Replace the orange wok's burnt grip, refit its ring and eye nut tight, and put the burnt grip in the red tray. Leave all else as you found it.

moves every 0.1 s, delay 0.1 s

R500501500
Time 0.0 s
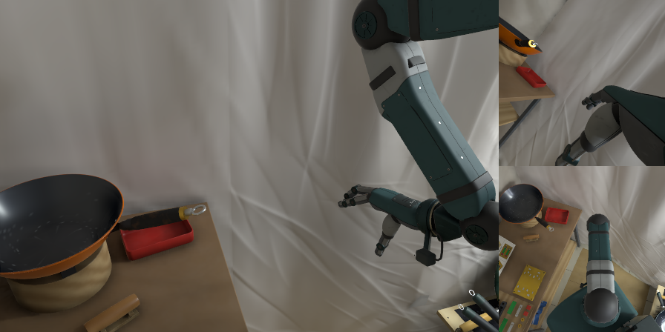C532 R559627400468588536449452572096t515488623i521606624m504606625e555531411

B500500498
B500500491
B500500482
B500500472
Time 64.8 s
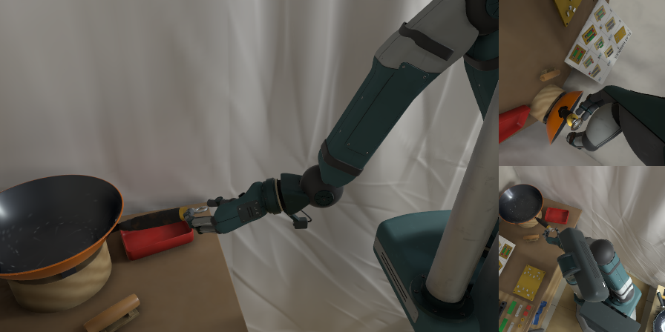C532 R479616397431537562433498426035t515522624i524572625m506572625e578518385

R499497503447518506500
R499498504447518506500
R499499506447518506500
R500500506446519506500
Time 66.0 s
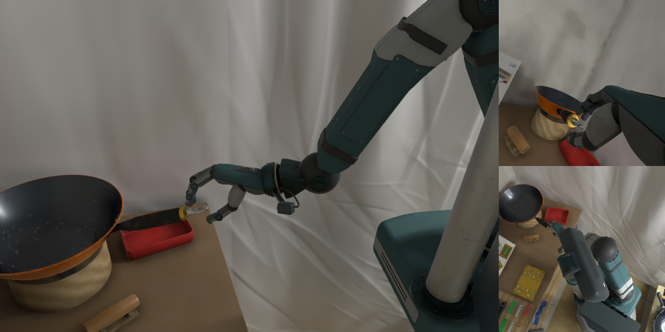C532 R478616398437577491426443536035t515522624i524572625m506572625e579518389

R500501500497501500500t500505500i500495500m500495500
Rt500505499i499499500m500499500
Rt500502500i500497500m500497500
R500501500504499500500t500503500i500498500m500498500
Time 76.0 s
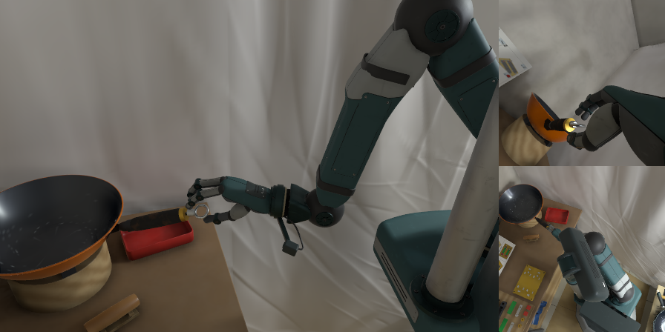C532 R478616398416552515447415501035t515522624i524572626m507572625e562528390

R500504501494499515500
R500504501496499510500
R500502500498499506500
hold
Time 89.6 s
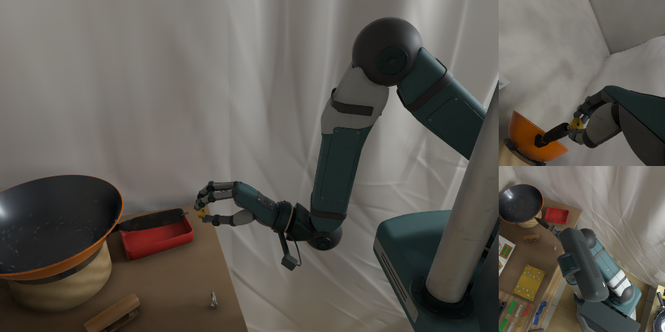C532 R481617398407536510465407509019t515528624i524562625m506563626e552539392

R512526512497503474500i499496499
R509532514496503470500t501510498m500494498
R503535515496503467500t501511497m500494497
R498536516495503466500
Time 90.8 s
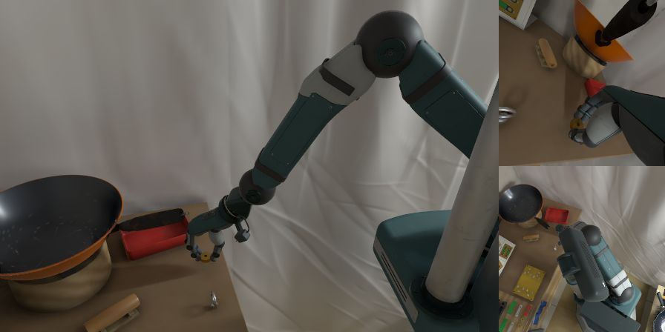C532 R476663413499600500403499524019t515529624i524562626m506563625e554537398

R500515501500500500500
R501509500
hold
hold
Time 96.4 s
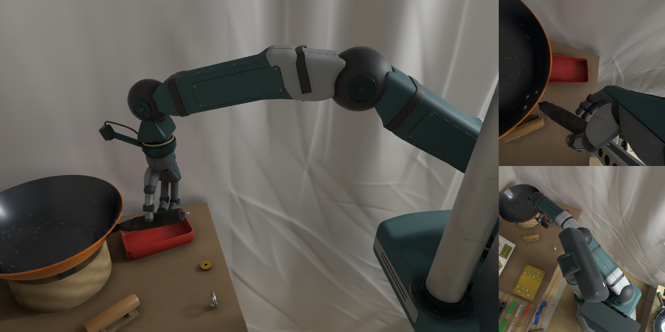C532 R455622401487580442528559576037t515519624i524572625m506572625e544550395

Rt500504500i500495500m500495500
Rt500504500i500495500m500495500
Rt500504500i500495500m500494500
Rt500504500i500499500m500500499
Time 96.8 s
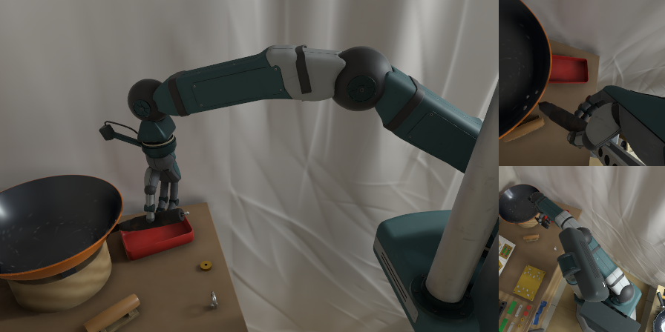C532 R455622401487580442528559575028t515524624i524566626m506567626e544550395

Rt500501500i500498499m500498499
Rt500506499i499496499m500496498
Rt501512497i499493498m500492498
Rt501515496i499491498m500491497
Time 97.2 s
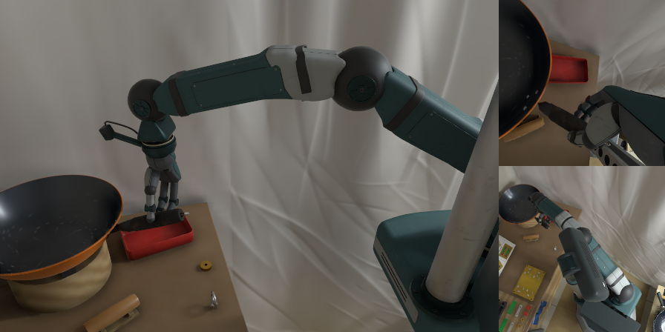C532 R455622401487580442528559575025t515525624i524565625m506566625e544550395

hold
Rt501515496i499491498m499491497
hold
R502500499
R512497498
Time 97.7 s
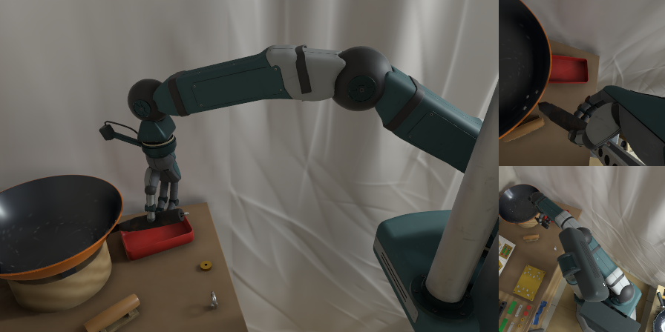C532 R455622401487580442528559575024t515526624i524564626m506565625e544550395

R523493497
R530490497
R532489497
R533489497
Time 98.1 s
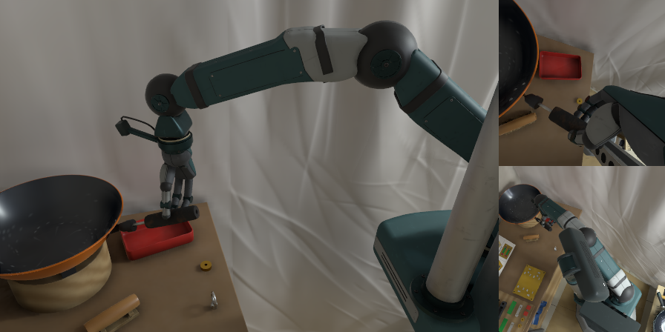C532 R464619400487580442528559575024t515526624i524564626m506565625e551540394

R534489496
R533489496500501499500
R533490497
R533490497
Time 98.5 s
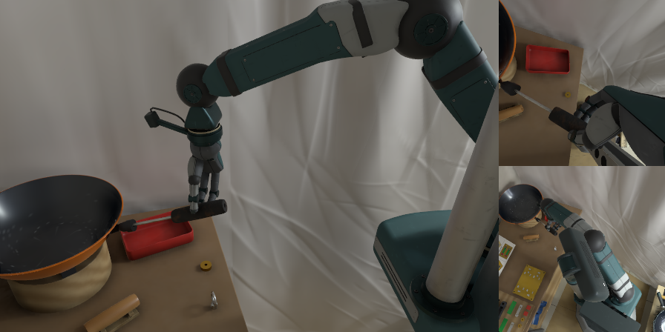C532 R478614399486580442529559575024t515526624i524564626m506565625e562528392

R532491499500499501500
R525499511501495506500
R516509525503490512500
R505520539506484518500
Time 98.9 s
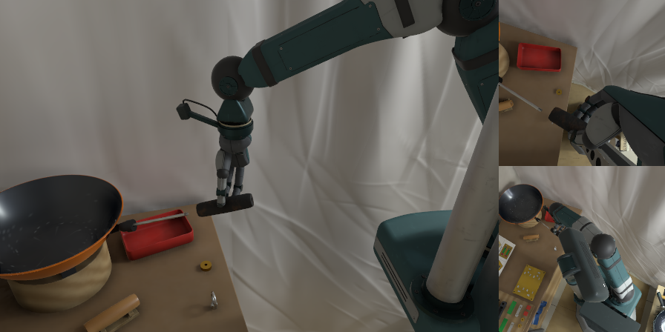C532 R490612401484580442521560577024t515526624i524564626m506565625e575520391

R495526547510480521500
R486529546514479521500
R478530541516478520500
R469530535518478518500
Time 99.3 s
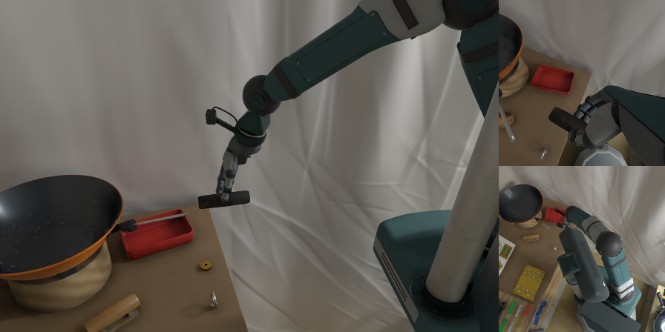C532 R487623419476583449481548586024t515526624i524564626m506564625e578519396

R461530530520478516500
R453530524521477515500
R447530519522478514500
R443530515523479514500
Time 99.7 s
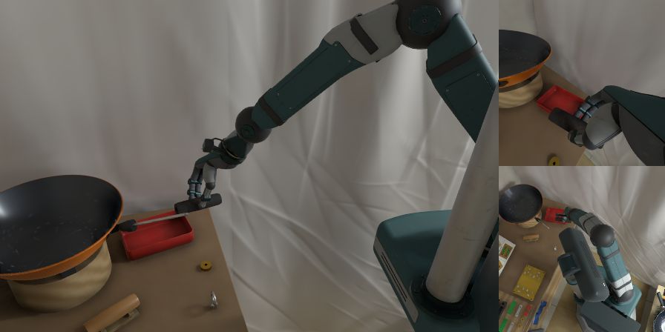C532 R469635431472589465445515582024t515525624i524564626m506564625e567527402

R443530513523480513500
R450530511521484511500
R460529508517488509500
R476527504511493506500
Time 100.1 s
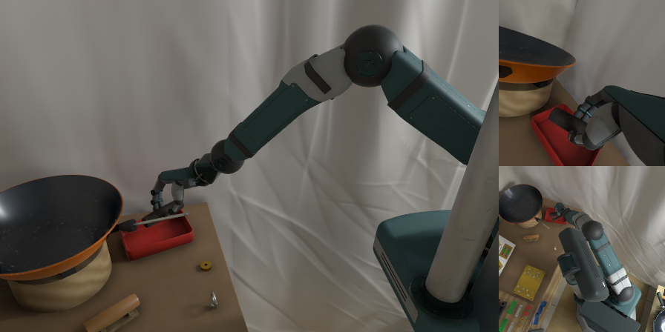C532 R446647437464592485425482564024t515525624i524564626m506564625e551544407

R491523501
R498513500501500502500
R499505500
hold
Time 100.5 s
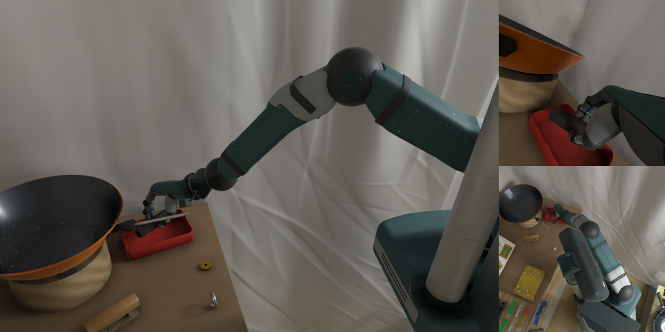C532 R442654437461592489424475559024t515525624i524564626m506564625e545553408

hold
hold
R501512500
R501522500
R500525500m500493497
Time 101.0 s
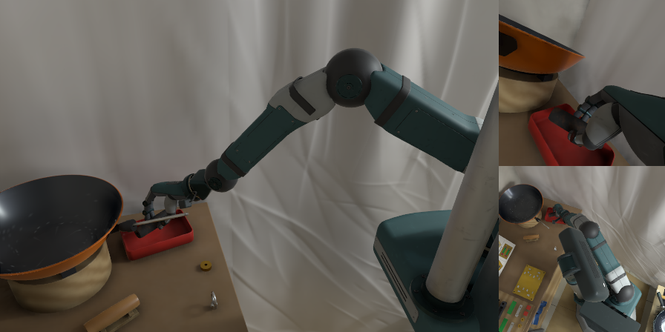C532 R442656437461591489424475560024t515525624i524564626m506564625e544555408

R500521500
R500515500
R500509501
R500505500
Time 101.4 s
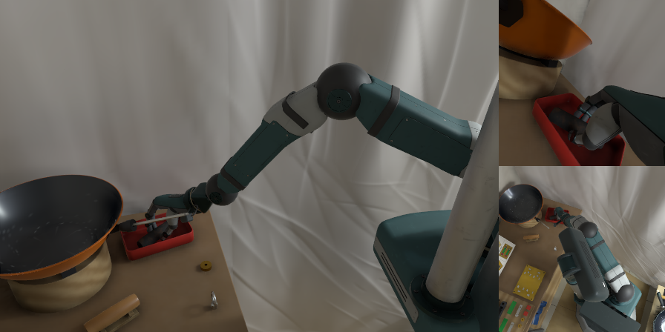C532 R442665437461591489424475560024t515525624i524564626m506564625e542560409

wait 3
Rt501508498i499496499m500496499
Rt500501500i500499500m500499500
Rt500498500i500502500m500502500
Rt500496500i500504500m500504500
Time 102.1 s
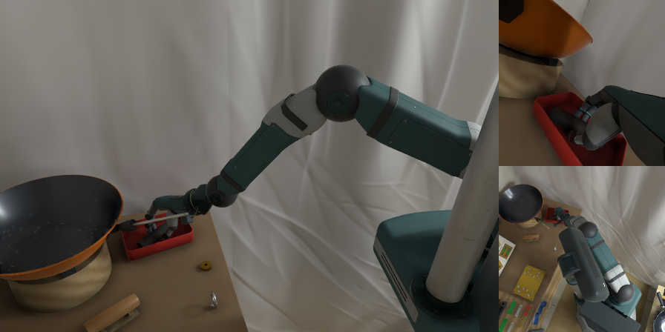C532 R442666437461591489424474560026t515524624i524565626m506565626e541561410

Rt500492500i500511500m500509500
Rm500508500
Rt500498500i500505500
hold
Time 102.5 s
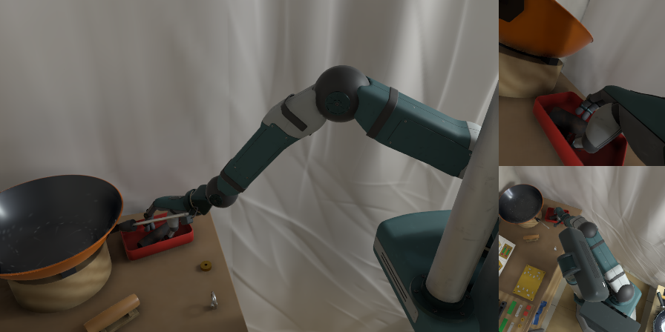C532 R442666437461591489424475560042t515518624i524575626m506574626e541561410

R500495500
R500483500t500501500
R503473499500500501500
R506468498m500499500
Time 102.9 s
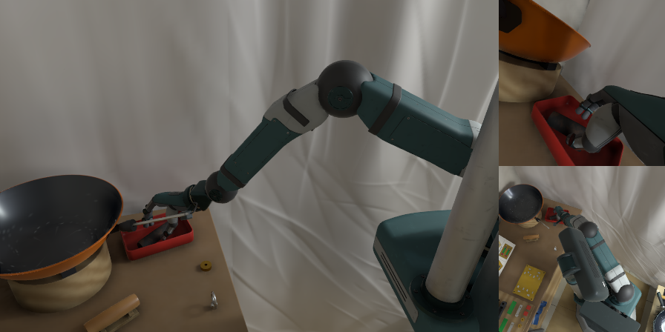C532 R442661437461591489424474560041t515519624i524575626m506575626e542559409

R519475491498502504500
R537490481495504508500
R552504474493505511500
R559511470492506513500
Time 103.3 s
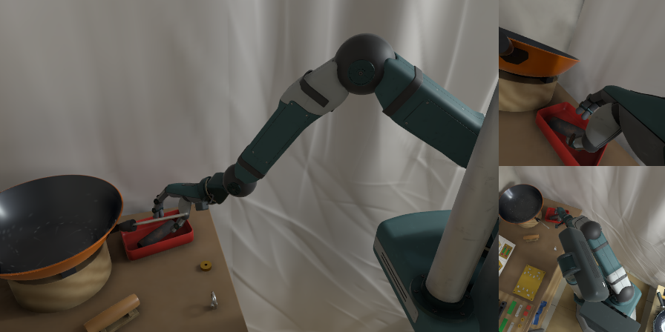C532 R453653432453587487429471564040t515519624i524575626m506574626e548547407

R555512464490504513500
R544511454488502513500
R520508448487499510500
R489504446488495505500
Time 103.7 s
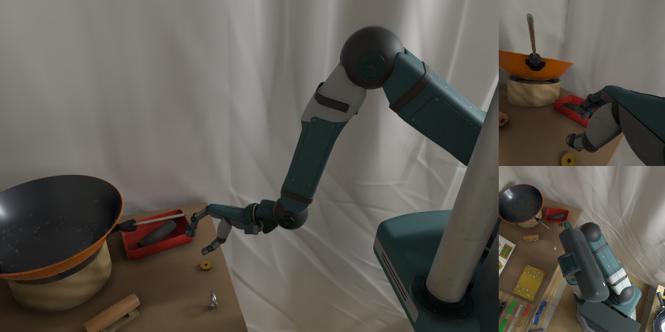C532 R473656416437574478438469572040t515519624i524575626m506574626e550544403

R464499448490493500500
R451495454492493497500
R447494458494494495500
R445493461495494495500
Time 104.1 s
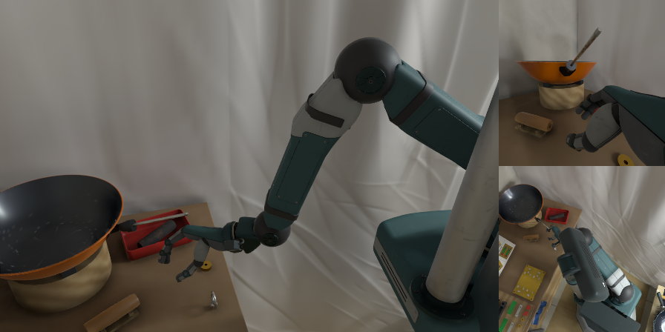C532 R458654395440570462432479570040t515519624i524575626m506574626e546546394

R448496465495495495500
R456500470496496496500
R469507478
R483514488499498499500
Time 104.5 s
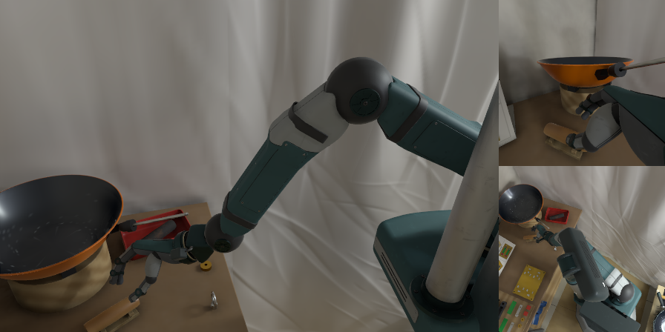C532 R438653381447571454426488566040t515519624i524575626m506574626e542551387

R493514494
hold
R500502500
R500501501
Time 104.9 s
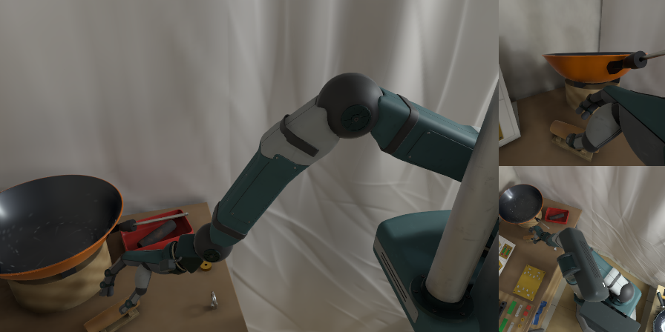C532 R435657378448571453425488565040t515519624i524575626m506574626e539557385

hold
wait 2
R500510501499501499500
R499520501
R497523499499500499500
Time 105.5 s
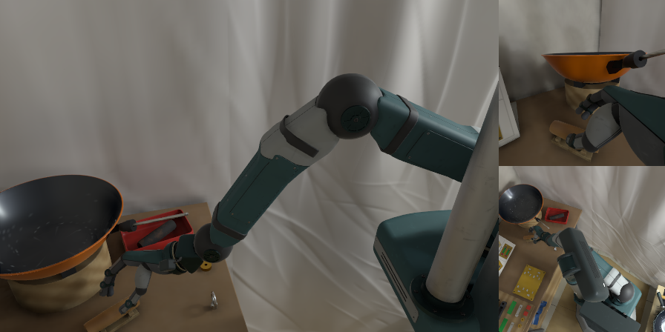C532 R435659379448571453425489566040t515519624i524575626m506574626e538558385

R497518498
R499511499
hold
R500501500
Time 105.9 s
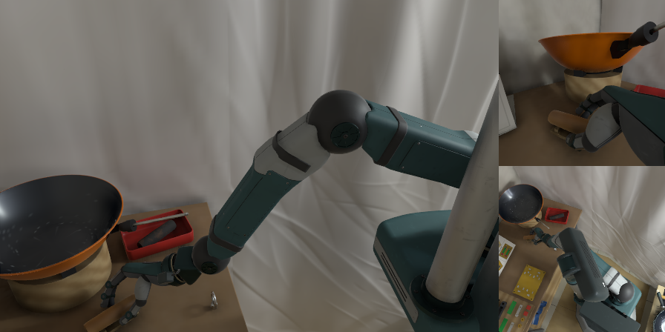C532 R434666378449572453425490566040t515519624i524575626m506574626e536564385

hold
Rt500505500i499493500m500495500
hold
Ri500493499m500494500
Rt500504500i500493499m500494500
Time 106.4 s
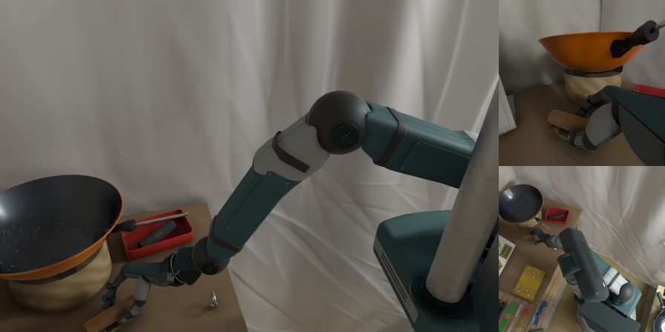C532 R434666378449571453425490566031t515523624i524569626m506570626e536564385

Rt500504500i500494500m500494500
Rt500499500i499500500m500494500
Ri500501500m500494500
Rt500505499i500496499m500498499
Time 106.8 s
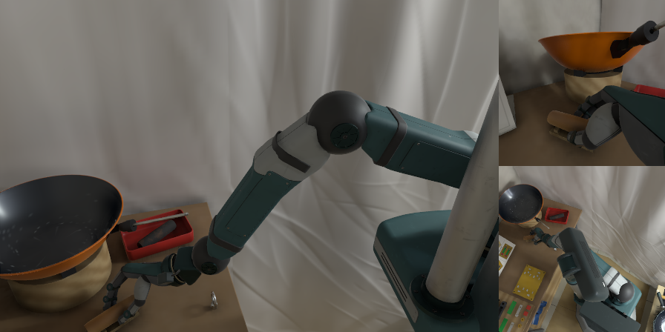C532 R434666378449571453425490566026t515523625i524566626m506563626e536564385

Rt501513498i500493499m500497498
Rt501519496i499491498m500495497
Rm499494497
Rt501517496i498490497m499492497
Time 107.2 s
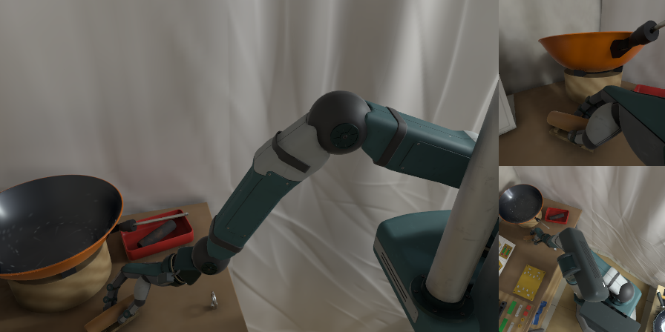C532 R434666378449571453425490566023t515526624i524564626m507563626e536564385

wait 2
R500491500
R503481500500500499500
R513475499497501498500
R526474497495503496500
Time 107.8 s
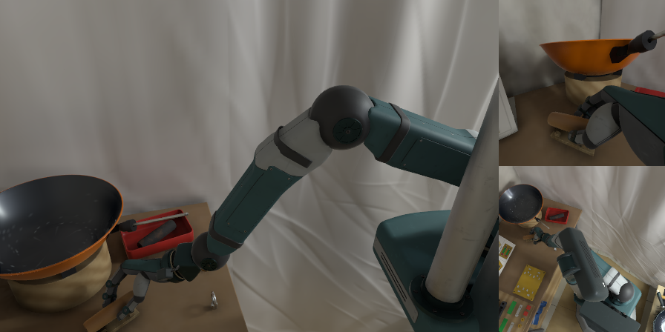C532 R434662378449572453425491566023t515526625i524564626m506563625e537560385

R542473495492504493500
R554472494490506490500
R560471493489507489500
R561471492489507489500
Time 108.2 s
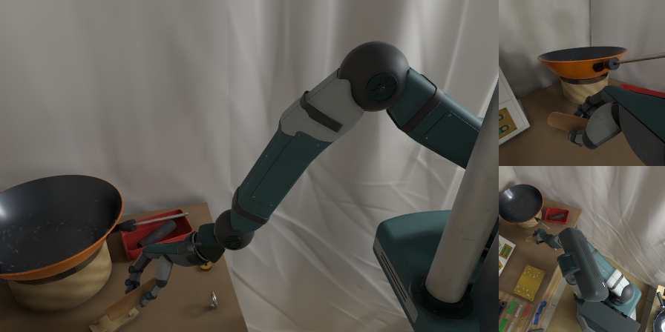C532 R450650377452571448430505571023t515526625i524564626m506563625e548542384

R562470492489508488500
R561468495488510487500
R559466501486514485500
R553464507485518483500
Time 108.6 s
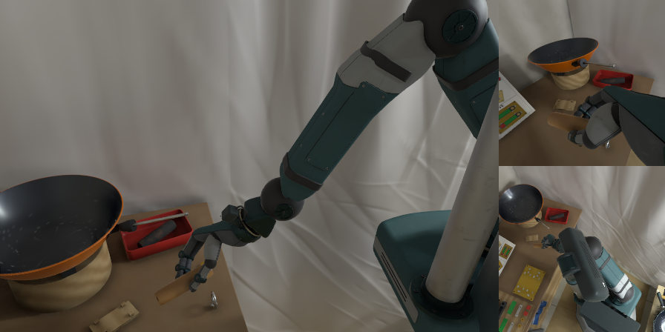C532 R476637375456569442442527577023t515526625i524564626m506563625e568523384

R540465516485522483500
R526468524486525483500
R511472530487527484500
R500474533489527486500
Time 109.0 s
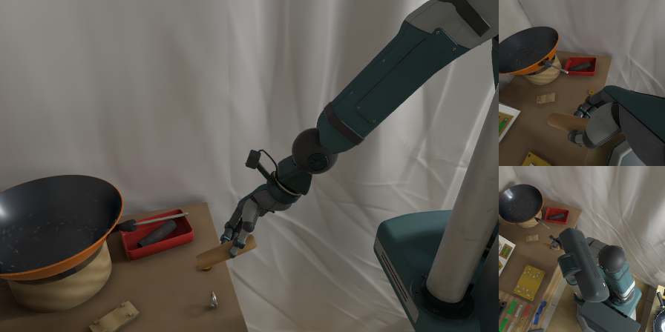C532 R494622381453567442477554581023t515526625i524564626m506563625e591513385

R496478532491525488500
R495483528492521489500
R491491520495514493500
R487498512498508496500
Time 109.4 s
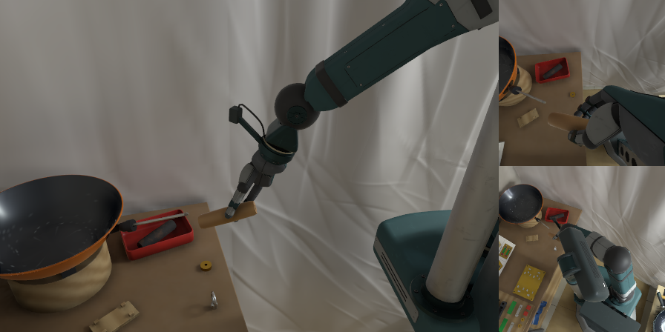C532 R493612394446568451516566573023t515526625i524564626m506563625e594512386

R490501506
R496501503
hold
hold
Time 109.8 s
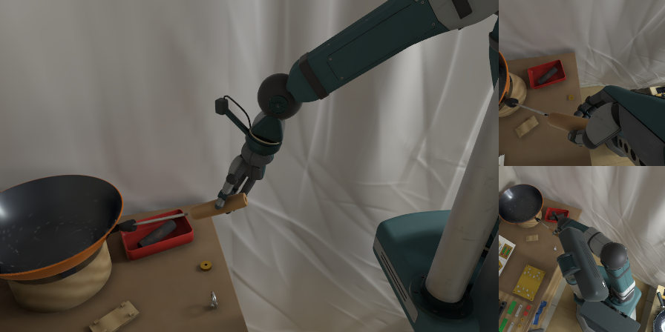C532 R489612397445569453524567570023t515526625i524564626m506563625e590513387

R500501500500500500500
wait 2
R500502500500501501500
R499503499499503502500
R498503499499503502500
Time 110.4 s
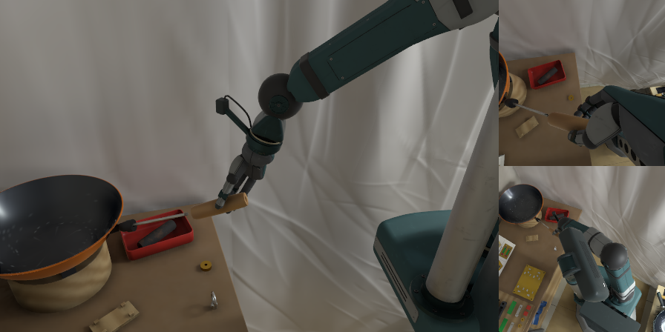C532 R489612397445569453524567570023t515526625i524564626m506563625e590513387

R498502500499503502500
R497503500499503502500
R496503500499502502500
R494504500500501502500
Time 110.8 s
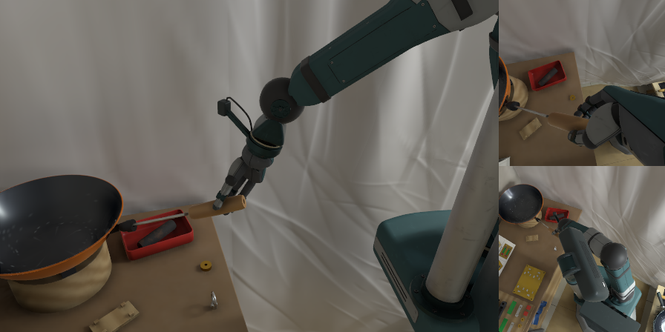C532 R488612397440566455525569568023t515526625i524564626m506563625e589513387

R492504501
R489505502
R485506502t503517495i499489497m500493497
R478508503
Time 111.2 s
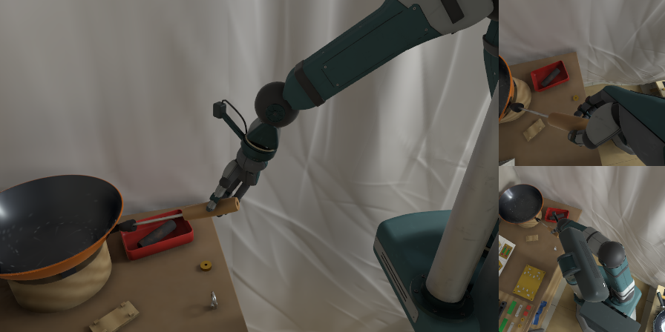C532 R485614397439565455524569568023t515526625i524564626m506563625e586514388

R473510503
R471511503
R472511503
R472511503
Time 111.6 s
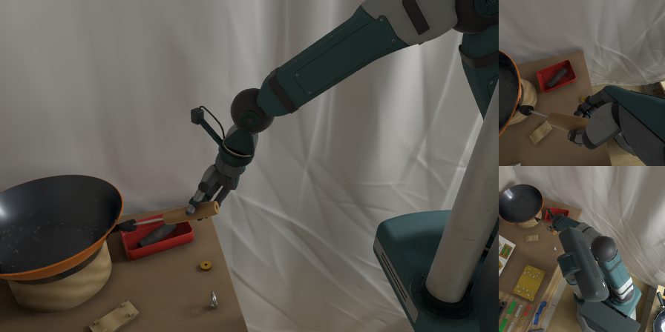C532 R474617398439566455525569568023t516526624i525564626m506563625e576519389

R472510504
R474510504
R478509503
R485506502
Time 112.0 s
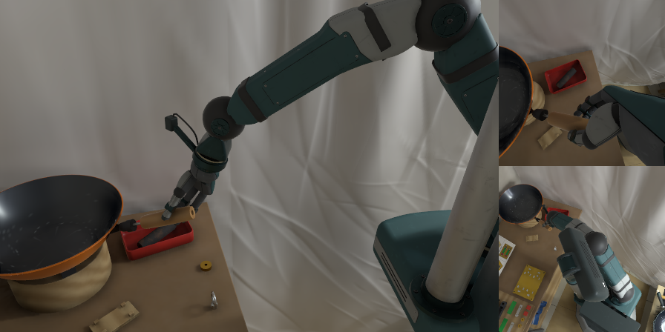C532 R462622400439566455525569568023t516526624i525564626m506562625e566526391

R491504501
hold
hold
R499501500500500500500t501513497i498492498m500496499
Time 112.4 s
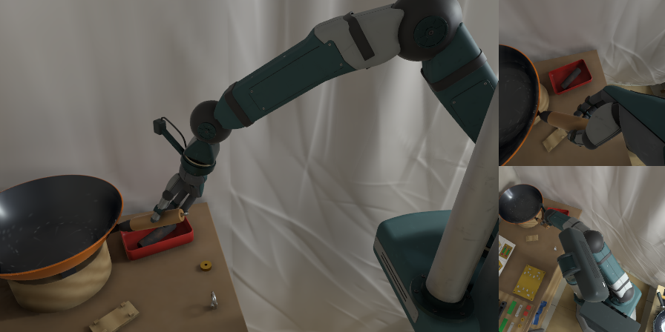C532 R457623400439565455525569568023t516526624i525564626m506562625e562528391

Rt500504499i499497499m500498499
Rt500499500i500501500m500501500
Rt500497500i501503500m500503500
Rt500495500i500505500m500505500
Rt500490500i500513500m500514500
Rt500494500i499510500m500511500
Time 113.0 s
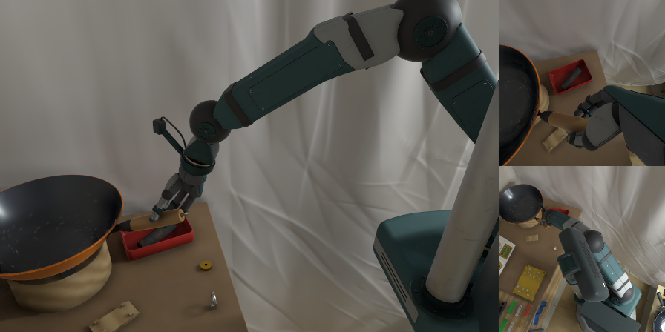C532 R457623400439565455525569568032t515521624i524569626m506567625e562529391

Rt500498500m500507500
Ri500500499
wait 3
R501500501500501500500
R506492507500502500500
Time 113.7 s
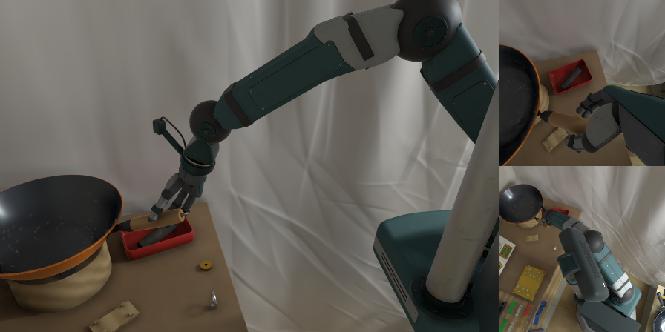C532 R457623400439565455525569568044t515517624i524576625m506576626e562529391

R513484513500503500500
R528480510
R541481503501500500500
R544489501504492501500
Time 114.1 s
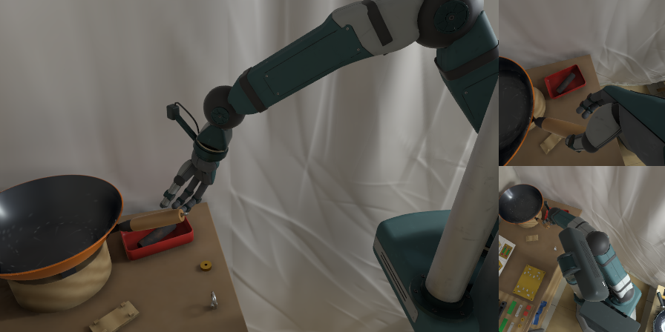C532 R465616404438565457526569567044t515517624i524576625m506576626e568524392

R538500503508483501500
R523511506511476501500
R510517508514472501500
R504521508515470501500
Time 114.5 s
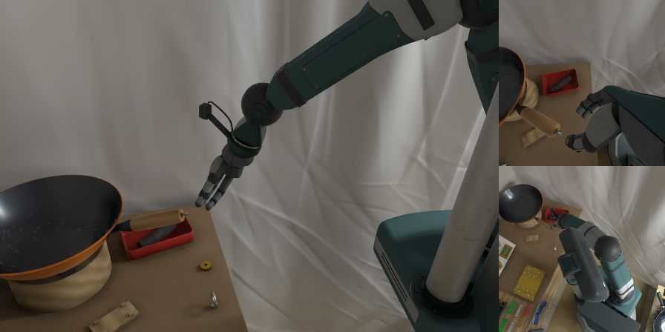C532 R479617405448570450505560580044t515517624i524576625m506576626e580517391

R503521508515471501500
R502521507516471502500
R501522507516471501500
R499523506516472501500
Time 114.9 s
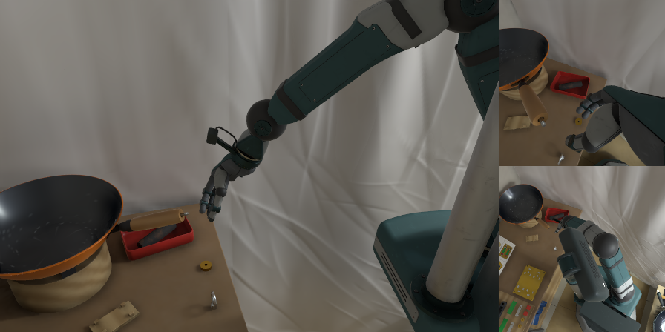C532 R481626408469581450467540585044t515517624i524576625m506576626e577519393

R497524505517472501500
R495524504517472501500
R494525503517472500500
R493527503518472500500
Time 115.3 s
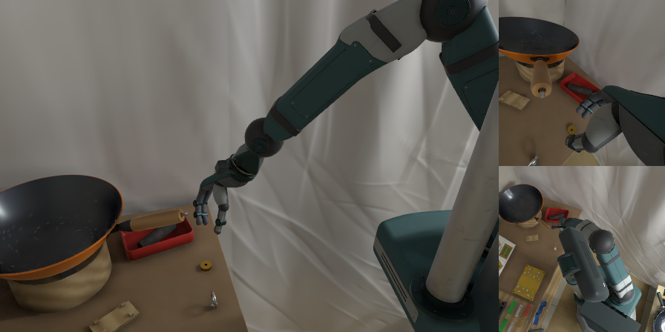C532 R480637411487592463434520572044t515517624i524576625m506576626e571523395

R493528502518473500500
R493528501518473500500
R493528501518474500500
R494529501515478500500
